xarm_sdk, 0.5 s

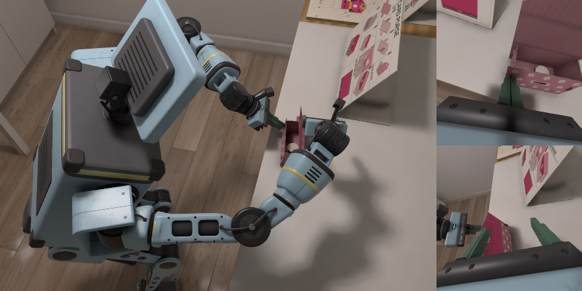R 699 -8 948, 19 74 -65, 94 -32 -10, 88. L 604 94 824, 68 -22 -70, -33 -94 -3, 1. Base. Camera 322 -755 2050, 4 56 -83, 98 -19 -8
right.set_servo_cartesian([699.4, -8.1, 947.8, -171.1, -49.2, 64.3])
right.set_gripper_position(679)
left.set_servo_cartesian([603.8, 93.8, 823.7, -177.9, -45.3, -20.5])
left.set_gripper_position(4)
base.move(0.0, 0.0, 0.0)

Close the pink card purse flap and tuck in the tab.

right.set_servo_cartesian([642.9, 11.3, 912.2, -171.1, -49.2, 64.3])
left.set_servo_cartesian([603.7, 93.8, 823.7, -177.9, -45.4, -20.5])
left.set_gripper_position(0)
base.move(0.1, -0.1, 0.0)
